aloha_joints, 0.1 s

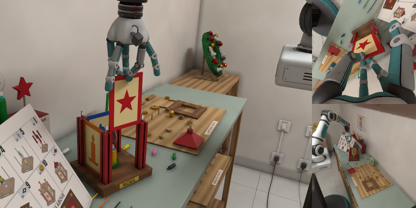R joints -44 38 82 -5 59 62, 518 420 324, 6 -6 -100, 96 -26 7, 0, tips 0 -7 146, 89 -29 145, 5 8 147, -6 6 148, -89 -29 145. Torso joints 830. Base. Camera 155 1086 526, 36 -87 -34, -91 -40 6
[-0.774, 0.670, 1.435, -0.096, 1.032, 1.083, 0.00, 0.000, -0.007, 0.146, 0.089, -0.029, 0.145, 0.005, 0.008, 0.147, -0.006, 0.006, 0.148, -0.089, -0.029, 0.145, 0.830, 0.000, 0.000, 0.000]

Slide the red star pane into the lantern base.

[-0.773, 0.681, 1.435, -0.096, 1.023, 1.084, 0.15, 0.001, 0.016, 0.129, 0.089, -0.029, 0.145, -0.010, -0.011, 0.130, 0.014, -0.023, 0.119, -0.089, -0.029, 0.145, 0.830, 0.000, 0.000, 0.000]
